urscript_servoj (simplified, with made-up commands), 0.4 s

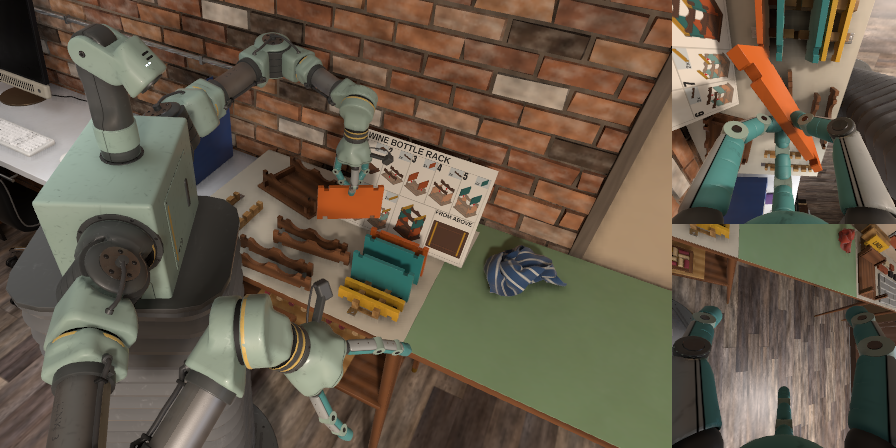R joints 53 82 -25 141 113 -92 137, 407 -307 397, 61 26 -75, 56 -81 18, 142, tips 0 -82 147, 71 41 147, -71 41 147. L joints 108 60 -111 110 -114 99 -69, 452 337 263, 1 1 -100, 5 -100 0, 5, tips 0 16 146, 5 -6 143, -6 -6 143. Torso joints 496. Base. Camera 323 -710 1020, 7 76 -64, 100 -4 6
right: servoj([0.9242, 1.4288, -0.4339, 2.4653, 1.9683, -1.6036, 2.3898])
right: rq_move(0)
right: set_thumb([0.000, -0.082, 0.147])
right: set_index([0.071, 0.041, 0.147])
right: set_middle([-0.071, 0.041, 0.147])
left: servoj([1.8874, 1.0523, -1.9351, 1.9226, -1.9925, 1.7224, -1.2079])
left: rq_move(246)
left: set_thumb([0.000, 0.016, 0.146])
left: set_index([0.005, -0.006, 0.143])
left: set_middle([-0.006, -0.006, 0.143])
set_torso([0.496])
set_base([0.000, 0.000, 0.0000])

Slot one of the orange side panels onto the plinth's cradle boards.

right: servoj([0.9251, 1.4269, -0.4351, 2.4640, 1.9679, -1.6056, 2.3903])
left: servoj([2.0050, 1.3180, -1.9729, 1.8769, -2.0779, 1.8851, -1.2182])
left: rq_move(229)
left: set_thumb([0.000, -0.013, 0.127])
left: set_index([-0.004, 0.015, 0.130])
left: set_middle([0.003, 0.016, 0.131])
set_base([0.000, 0.000, -0.0002])
